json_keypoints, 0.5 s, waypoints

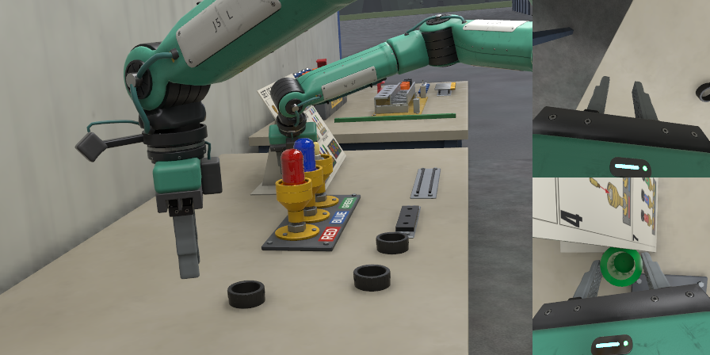R 707 -508 74, 9 -45 -89, -98 -20 0, 58. L 603 405 181, 0 1 -100, 36 -93 -1, 34. Base. Camera 297 1076 442, 29 -93 -23, -96 -28 -8
{"right": {"points": [696.6, -453.6, 180.6, 745.3, -499.8, 73.9, 669.2, -515.3, 74.1]}, "left": {"points": [603.3, 404.7, 301.5, 612.9, 380.0, 181.3, 593.5, 430.6, 181.6]}, "base": [0.0, 0.0, 0.000]}

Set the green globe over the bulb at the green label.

{"right": {"points": [704.9, -440.4, 188.0, 751.5, -487.0, 81.3, 679.7, -501.7, 81.5]}, "left": {"points": [603.2, 404.9, 301.5, 612.7, 380.1, 181.4, 593.3, 430.7, 181.6]}}
